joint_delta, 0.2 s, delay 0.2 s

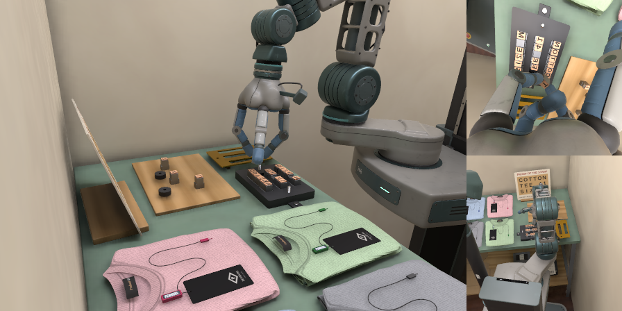R joints 27 -42 -13 137 -5 50 35, 456 14 80, 9 8 -99, 96 -28 6, 13, tips 0 -16 158, 126 0 136, 0 16 157, 23 0 98. Torso joints 542. Base. Camera 650 702 353, -18 -91 -37, -98 19 2

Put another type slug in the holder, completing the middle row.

R585382495528504466223487t500503499i500500500m500496498r500500500 B500500500
